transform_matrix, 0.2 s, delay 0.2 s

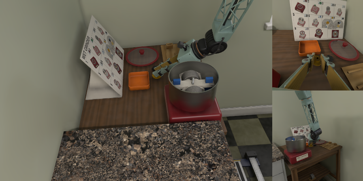R 883 539 54, 24 75 -62, 95 -30 0, 26. Camera -90 592 850, 72 6 -69, -1 -100 -10
matrix: 0.187 0.953 0.238 0.883 0.587 -0.302 0.751 0.539 0.787 -0.001 -0.616 0.054; gripper: 0.026

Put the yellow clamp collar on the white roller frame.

matrix: 0.187 0.954 0.235 0.877 0.595 -0.300 0.746 0.536 0.782 0.000 -0.624 0.154; gripper: 0.014
